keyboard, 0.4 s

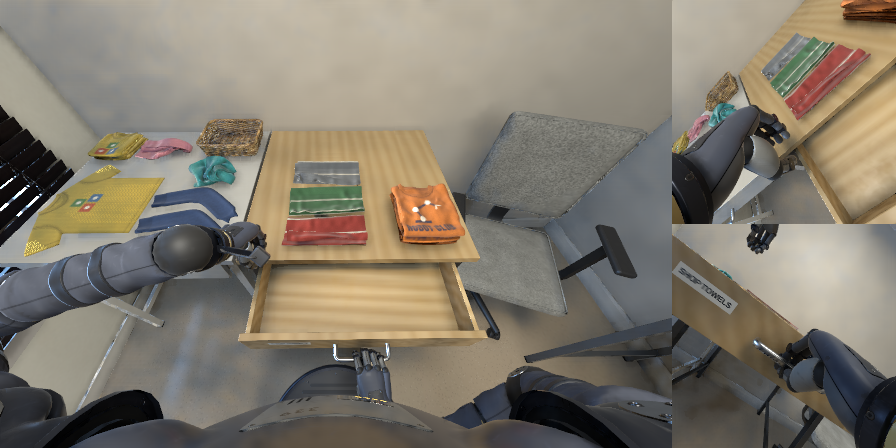R 61 705 103, -11 66 75, -11 -75 65, 0, tips 15 49 121, 23 53 125, 4 49 122, -11 48 120, -26 55 109. L -189 484 279, 0 100 0, -15 0 -99, 29, tips 15 -25 124, 21 -69 125, 4 -69 126, -12 -69 122, -27 -71 109. Base. Head 0 52. Camera 1406, 0 79 61, 100 0 0

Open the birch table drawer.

R> s10 i2 q1 index 0 -1 -1 little 1 1 0 L> x1
